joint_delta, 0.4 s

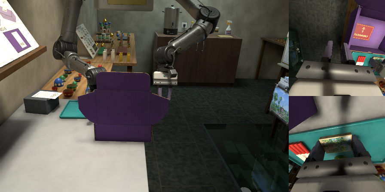R joints 1 17 -24 92 16 -86 39, 375 -212 837, 0 0 -100, -28 -96 0, 75. L joints 62 18 -98 79 48 -58 57, 561 33 959, 33 -11 -94, -32 -95 0, 26. Torso joints 564. Base. Camera 1389 -351 1340, -87 31 -38, 32 95 4

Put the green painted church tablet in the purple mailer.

R499505504528504475504494 L500499500499500500500500 B500500500
